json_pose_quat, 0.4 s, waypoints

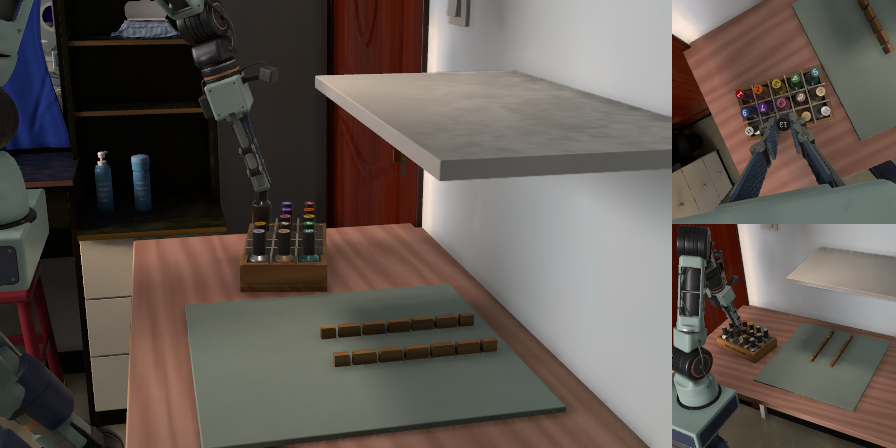R 462 152 172, 31 -7 -95, -20 -98 0, 20. Base. Camera 290 -1277 536, 20 93 -30, 98 -21 0
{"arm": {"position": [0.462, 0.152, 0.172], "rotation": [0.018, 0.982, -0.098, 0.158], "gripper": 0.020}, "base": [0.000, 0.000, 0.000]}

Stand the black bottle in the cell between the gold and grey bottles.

{"arm": {"position": [0.460, 0.153, 0.160], "rotation": [0.019, 0.980, -0.094, 0.172], "gripper": 0.012}}
